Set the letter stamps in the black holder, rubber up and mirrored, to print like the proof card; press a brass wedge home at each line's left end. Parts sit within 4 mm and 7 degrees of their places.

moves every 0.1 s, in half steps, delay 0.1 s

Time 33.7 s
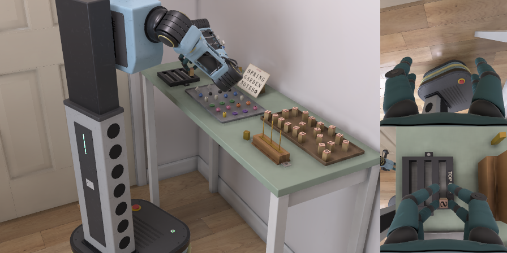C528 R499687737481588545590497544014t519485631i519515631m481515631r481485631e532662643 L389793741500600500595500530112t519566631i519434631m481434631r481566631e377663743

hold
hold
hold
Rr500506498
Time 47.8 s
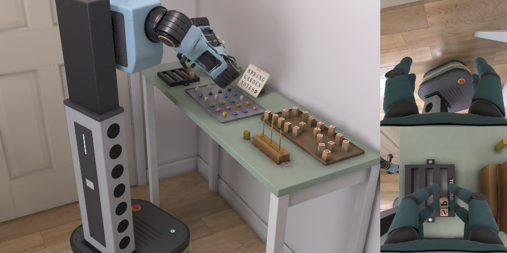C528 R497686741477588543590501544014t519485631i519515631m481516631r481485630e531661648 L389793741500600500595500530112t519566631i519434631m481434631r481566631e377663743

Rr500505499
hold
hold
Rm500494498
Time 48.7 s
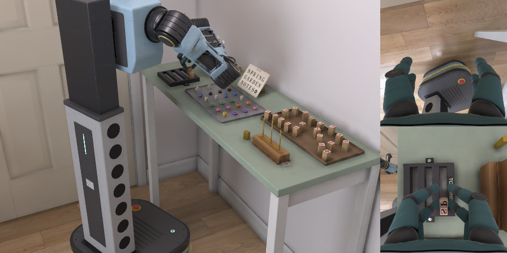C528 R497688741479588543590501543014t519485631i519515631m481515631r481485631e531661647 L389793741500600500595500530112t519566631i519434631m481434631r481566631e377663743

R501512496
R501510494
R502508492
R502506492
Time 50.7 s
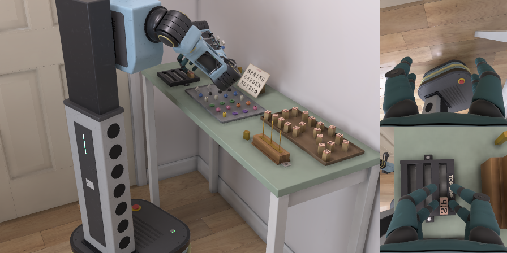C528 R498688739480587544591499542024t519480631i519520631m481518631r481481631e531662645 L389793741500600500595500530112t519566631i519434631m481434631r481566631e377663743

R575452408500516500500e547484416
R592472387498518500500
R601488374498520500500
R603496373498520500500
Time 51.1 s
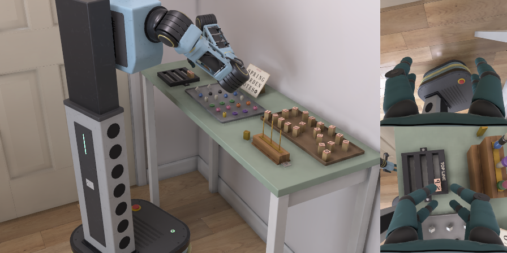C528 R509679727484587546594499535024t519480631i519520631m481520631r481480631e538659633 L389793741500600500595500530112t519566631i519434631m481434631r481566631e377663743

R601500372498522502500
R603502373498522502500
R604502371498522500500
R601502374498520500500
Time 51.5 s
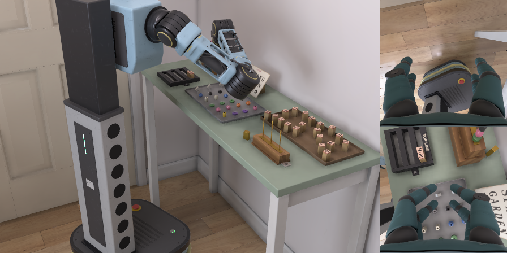C528 R526679705489587548597500523024t519480631i519520631m481520631r481480631e543652606 L389793741500600500595500530112t519566631i519434631m481434631r481566631e377663743

R593500383498518500500e500334369
R582500395496516499500
R577498400496514499500e494236452
R584498395498516500500e473250482
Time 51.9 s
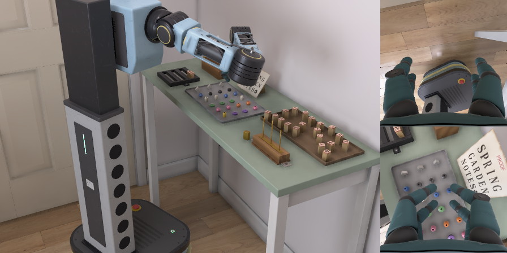C528 R543679685495587548599500511024t519480631i519520631m481520631r481480631e543626582 L389793741500600500595500530112t519566631i519434631m481434631r481566631e377663743

R599494382500522498500e448308487
R609494372500526498500
R608496368500526498500
R606498369498524500500
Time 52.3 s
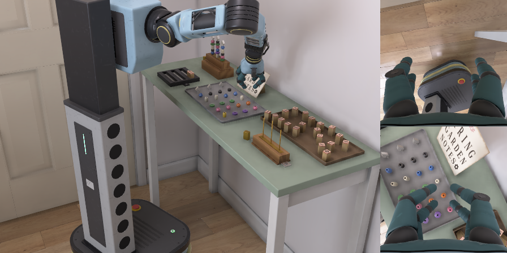C528 R559679666500588548600500500024t519480631i519520631m481520631r481480631e536591579 L389793741500600500595500530112t519566631i519434631m481434631r481566631e377663743

R604500371498522500500
R601500372498520502500
R599502374498520502500
R599502374498520502500
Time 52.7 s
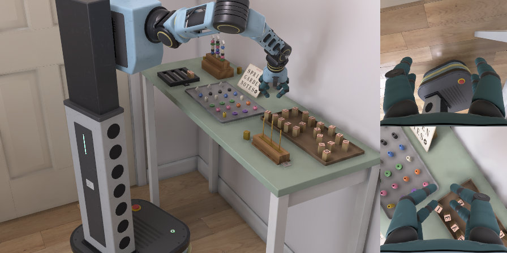C528 R578679644507588548599500486024t519480631i519520631m481520631r481480631e529589572 L389793741500600500595500530112t519566631i519434631m481434631r481566631e377663743

R599502374498522500500
R598502376498522500500
R598502376498522500500
R598502376498520502500
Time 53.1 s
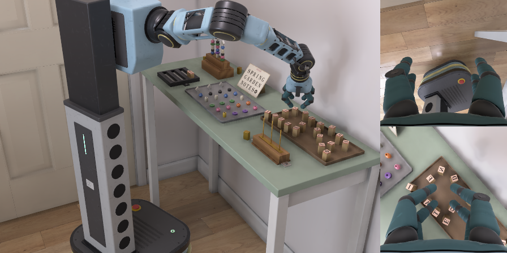C528 R595679622513588546597500474024t519480631i519520631m481520631r481480631e527593569 L389793741500600500595500530112t519566631i519434631m481434631r481566631e377663743

R598502376498520502500
R600504378498520500500
R594512385498520500500
R583524399498518500500
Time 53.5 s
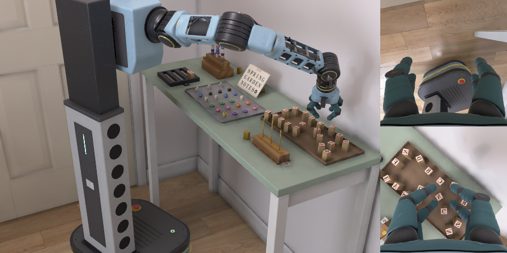C528 R613678600518588544593500462024t519480631i519520631m481520631r481480631e533601571 L389793741500600500595500530112t519566631i519434631m481434631r481566631e377663743

R562536423498514502500
R536546455498510502500
R514544481
hold
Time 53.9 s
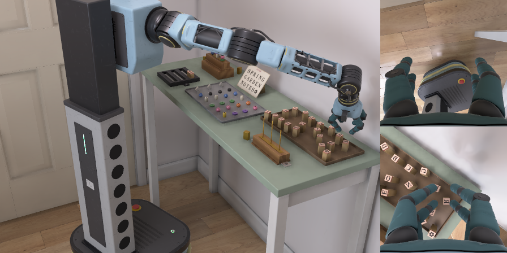C528 R626683585521588543589501454024t519480631i519520631m481520631r481480631e542615579 L389793741500600500595500530112t519566631i519434631m481434631r481566631e377663743

R498512502
hold
hold
hold
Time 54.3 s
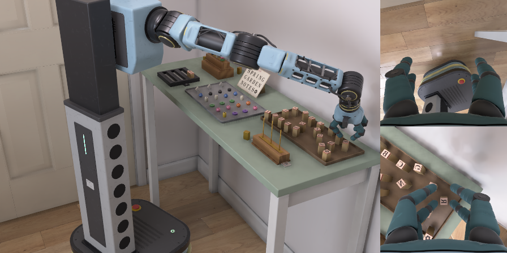C528 R626687584522588542588500453024t519480631i519520631m481520631r481480631e543618581 L389793741500600500595500530112t519566631i519434631m481434631r481566631e377663743

hold
hold
R495498503
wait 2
R496498501
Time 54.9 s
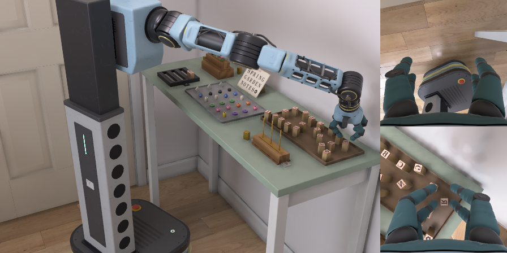C528 R626687585522588542588500453024t519480631i519520631m481520631r481480631e543618581 L389793741500600500595500530112t519566631i519434631m481434631r481566631e377663743

hold
hold
R498502500
R500508498500500498500
R500516500
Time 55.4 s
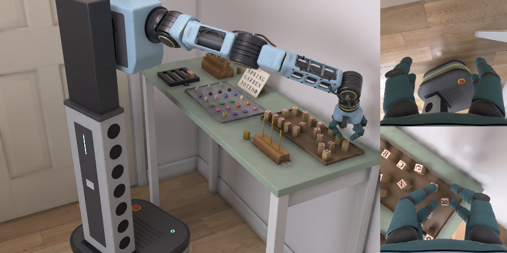C528 R626687585521588542588500453024t519480631i519520631m481520631r481480631e543618581 L389793741500600500595500530112t519566631i519434631m481434631r481566631e377663743

R498522500
R498522500
R498516500
R498508500
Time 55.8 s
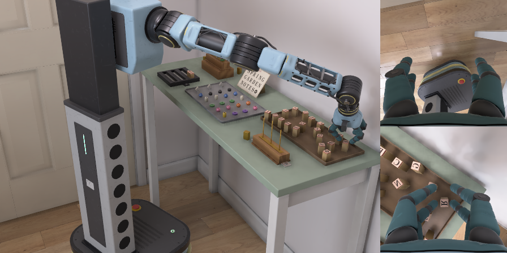C528 R626691585522588542589500454024t519480631i519520631m481520631r481480631e544620582 L389793741500600500595500530112t519566631i519434631m481434631r481566631e377663743

hold
hold
Rt500505500i500495500m500495500r500505500
Rt500507498i500489497m500489497r500511497
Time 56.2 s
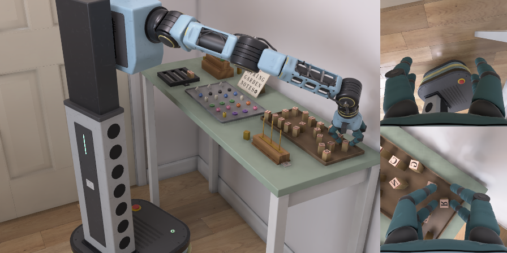C528 R626692585522588542589500453024t519480631i519520631m481520631r481480631e544621583 L389793741500600500595500530112t519566631i519434631m481434631r481566631e377663743

Rt500504500i500496500m500496500r500504500
Rt500508497i500488495m500487495r500512495
Rt500514494i500479490m500477489r500523489
R498490502t500499501i500503501m500500501r500500501
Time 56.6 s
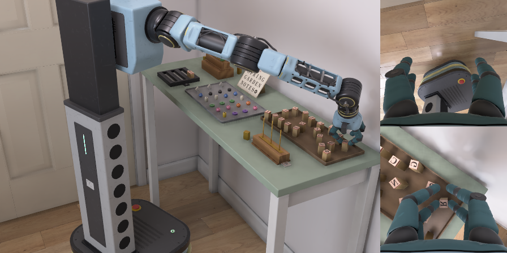C528 R626692585522588542588500453005t519488629i519510629m481515631r481485630e544621582 L389793741500600500595500530112t519566631i519434631m481434631r481566631e377663743

R498480502m500501501r500499501
R498466500t500493503
R496454499
R496450499r500501500
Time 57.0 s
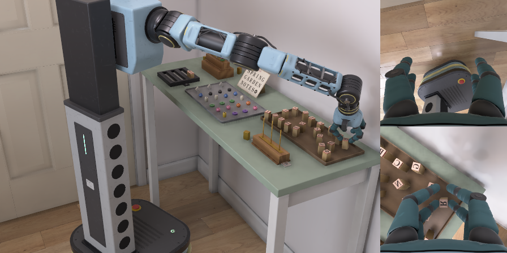C528 R626689585522588542588500453012t519486631i519514630m481516632r481484631e543619581 L389793741500600500595500530112t519566631i519434631m481434631r481566631e377663743

R498454500
R498470502500500500500
R498484500m500498499r500502499
hold
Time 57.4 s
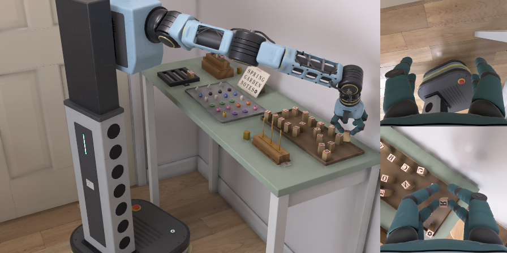C528 R626682585522588541588500453014t519485631i519515631m481516632r481484632e542615579 L389793741500600500595500530112t519566631i519434631m481434631r481566631e377663743

hold
Rr500502499
hold
Rm500498499
hold
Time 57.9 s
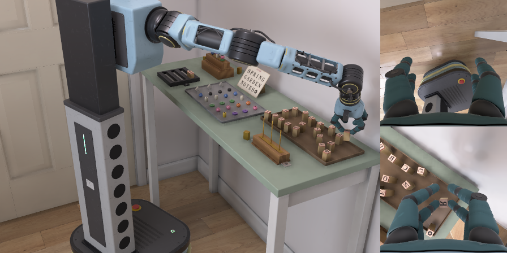C528 R626682585522588542588500453014t519485631i519515631m481516631r481484631e542615579 L389793741500600500595500530112t519566631i519434631m481434631r481566631e377663743

Rm500497499r500503499
Rm500497500r500503500
hold
hold
Rr500503499
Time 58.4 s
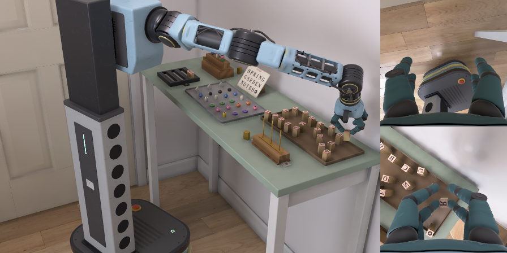C528 R626682585522588542588500453014t519485631i519515631m481516632r481484632e542615579 L389793741500600500595500530112t519566631i519434631m481434631r481566631e377663743

Rm500497499
hold
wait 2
R490478508
R481460521500496500500m500496498
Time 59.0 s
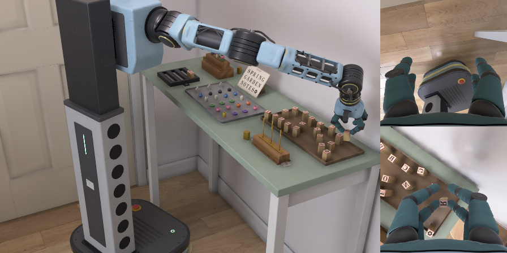C528 R626682585522588542588500453014t519485631i519515631m481516632r481485631e542615579 L389793741500600500595500530112t519566631i519434631m481434631r481566631e377663743

R459452546500492500500
R437458574502486500500
R413472602502482502500r500504498e448416466
R399486617502480502500
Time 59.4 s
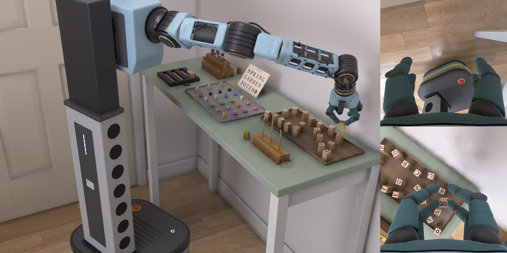C528 R621676592521588542590499457014t519485631i519515631m481515631r481484631e536606574 L389793741500600500595500530112t519566631i519434631m481434631r481566631e377663743

R393494628503478503500
R392496630503478503500
R392498630503476503500
R392498630503476505500
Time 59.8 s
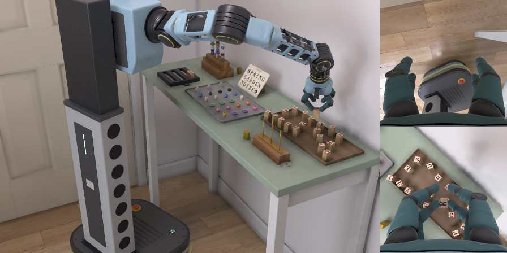C528 R604674612515588544595500468014t519485631i519515631m481515631r481485631e528594570 L389793741500600500595500530112t519566631i519434631m481434631r481566631e377663743

R392498630503476505500r500504499
R392498630503478505500
R392500630502478502500m500496499
R392498630502476502500e522488523
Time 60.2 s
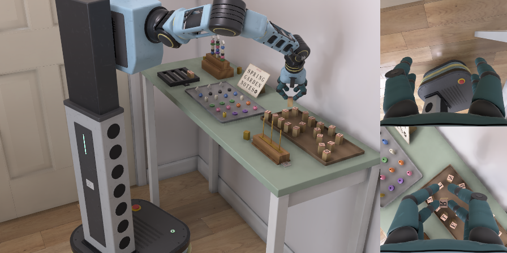C528 R586674635508588546598502480014t519485631i519515631m481515631r481485631e527589571 L389793741500600500595500530112t519566631i519434631m481434631r481566631e377663743

R392498630503476503500e533496530
R392498630503476505500
R392500630503478505500
R395500627502478502500r500505499
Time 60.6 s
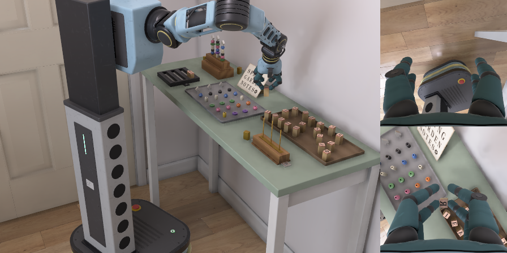C528 R568674657500588547600503494014t519485631i519515631m481515631r481485631e531587575 L389793741500600500595500530112t519566631i519434631m481434631r481566631e377663743

R409498609502480502500
R425498590503484503500
R439498573503488503500m500496499
R442500571504490501500e515734524
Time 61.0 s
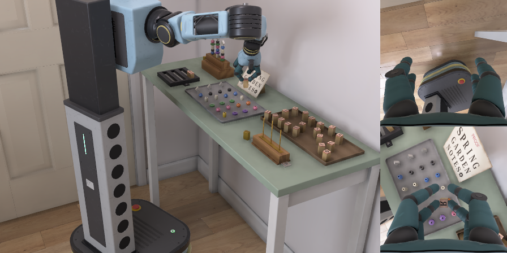C528 R551674676493588546600505506014t519485631i519515631m481515631r481485631e541599580 L389793741500600500595500530112t519566631i519434631m481434631r481566631e377663743

R432498588504488501500
R412498612502482500500r500504499
R396496631500478500500
R391496636500478500500
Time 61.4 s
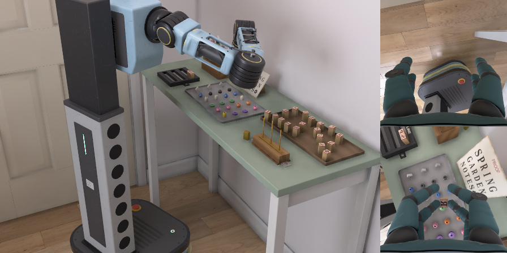C528 R540674690488587547599506514014t519485631i519515631m481515631r481485631e543638590 L389793741500600500595500530112t519566631i519434631m481434631r481566631e377663743

R390496632502478500500
R391496628502478502500
R391496624502476502500
R393498626502478502500
